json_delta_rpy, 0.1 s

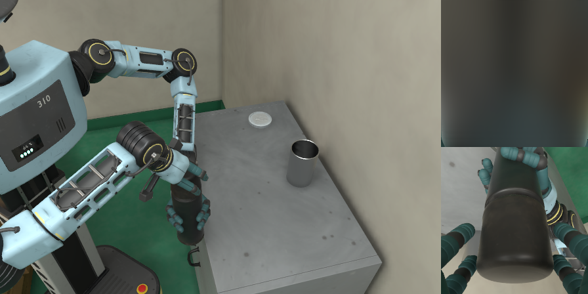R 441 122 260, 1 50 -87, -100 2 0, 76, tips 19 -46 131, 19 46 131, -19 46 131, -19 -46 131. L 466 95 122, 65 -76 -1, -76 -65 0, 32, tips 19 24 129, 19 -24 129, -19 -25 129, -19 25 129. Camera 819 -330 913, -38 62 -69, 85 52 0

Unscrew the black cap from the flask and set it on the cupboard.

{"left": {"grip": 0.15}}
